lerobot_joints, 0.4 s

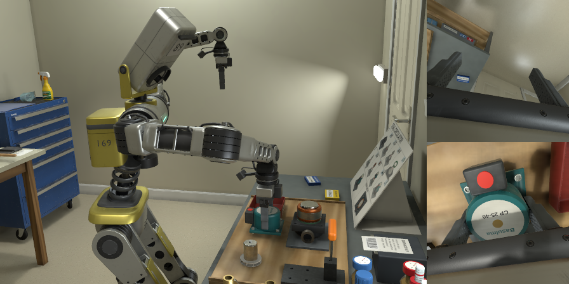R joints 94 38 -112 104 -91 70 -99, 427 -155 56, 0 0 -100, 28 96 0, 81. L joints 12 132 -1 93 132 -99 2, 311 448 403, 0 0 -100, 0 100 0, 110. Torso joints 400. Base. Camera 288 -1325 615, -1 97 -25, 100 0 -4
{"right_j1.pos": 94.2, "right_j2.pos": 38.2, "right_j3.pos": -112.4, "right_j4.pos": 103.6, "right_j5.pos": -91.2, "right_j6.pos": 70.1, "right_j7.pos": -99.1, "right_grip.pos": 73, "left_j1.pos": 11.9, "left_j2.pos": 132.1, "left_j3.pos": -0.7, "left_j4.pos": 93.3, "left_j5.pos": 132.5, "left_j6.pos": -99.1, "left_j7.pos": 2.1, "left_grip.pos": 100, "t1.pos": 400.2, "forward.pos": 0.0, "left.pos": 0.0, "turn_left.pos": 0.0}

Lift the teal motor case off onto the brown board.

{"right_j1.pos": 92.3, "right_j2.pos": 37.7, "right_j3.pos": -113.1, "right_j4.pos": 102.4, "right_j5.pos": -92.7, "right_j6.pos": 68.6, "right_j7.pos": -99.2, "right_grip.pos": 64, "left_j1.pos": 11.8, "left_j2.pos": 132.1, "left_j3.pos": -0.6, "left_j4.pos": 93.2, "left_j5.pos": 132.5, "left_j6.pos": -99.2, "left_j7.pos": 2.1, "left_grip.pos": 100, "t1.pos": 399.9, "forward.pos": -0.1, "left.pos": 0.0, "turn_left.pos": 0.0}
